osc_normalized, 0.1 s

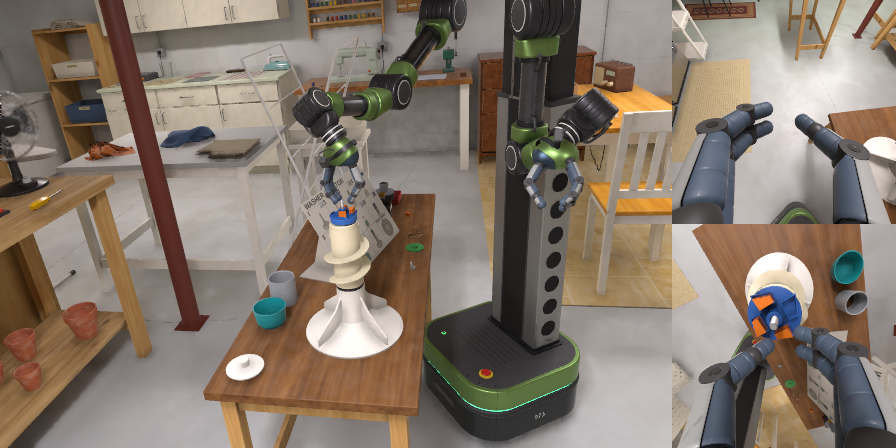R 626 169 380, 3 -1 -100, 64 -76 2, 21, tips 0 -19 145, 12 19 147, -12 20 146. L 317 551 422, 52 57 -64, 71 -70 -4, 24, tips 0 21 146, 12 -20 146, -12 -19 146. Base. Camera 1054 1316 852, -30 -86 -41, -92 37 -10

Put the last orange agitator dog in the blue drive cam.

[0.002, -0.115, 0.032, 0.025, -0.090, -0.031, 0.66, 0.000, 0.000, 0.000, 0.000, 0.000, 0.000, 0.000, 0.000, 0.000, 0.000, 0.000, 0.000, 0.000, 0.000, 0.000, 0.62, 0.000, 0.000, 0.000, 0.000, 0.000, 0.000, 0.000, 0.000, 0.000, 0.000, 0.000, 0.000]
